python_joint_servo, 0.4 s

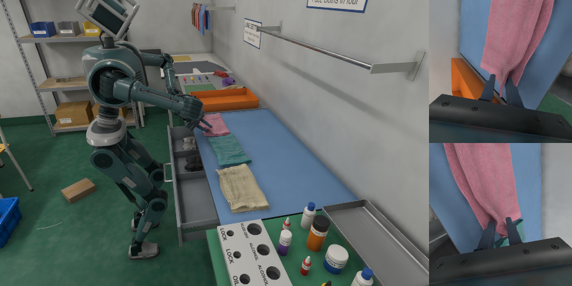R joints 74 19 -114 113 15 -86 23, 454 -34 836, 76 0 -65, 65 0 76, 24. L joints 74 46 -117 125 4 -75 18, 448 168 837, 77 0 -64, -64 -1 -77, 23. Torso joints 396. Base. Camera 242 -1219 1472, 18 84 -52, 98 -21 0
right.servo_j([1.296, 0.326, -1.996, 1.967, 0.261, -1.498, 0.399])
right.gripper.move(0.024)
left.servo_j([1.289, 0.799, -2.044, 2.183, 0.064, -1.311, 0.321])
left.gripper.move(0.023)
torso.move(0.396)
base.move(0.000, 0.000, 0.000)

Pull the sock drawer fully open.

right.servo_j([1.293, 0.329, -1.998, 1.981, 0.256, -1.511, 0.404])
left.servo_j([1.286, 0.796, -2.046, 2.196, 0.061, -1.333, 0.318])
left.gripper.move(0.024)
